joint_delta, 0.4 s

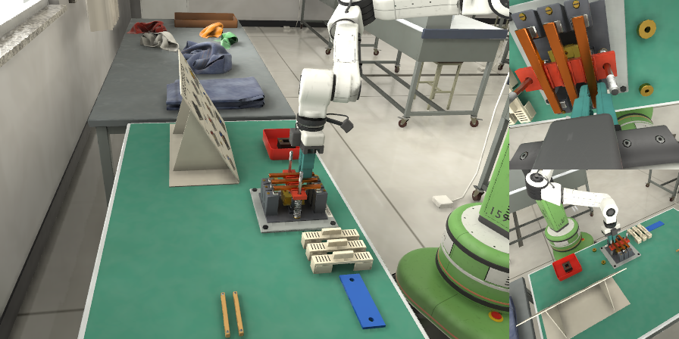R joints 62 81 -117 109 71 -68 75, 792 -126 93, 1 0 -100, -37 -93 0, 11. Torso joints 523. Base. Camera 1410 636 639, -46 -74 -49, -86 50 4

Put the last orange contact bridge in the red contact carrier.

R500499500498501500499515 B500500500
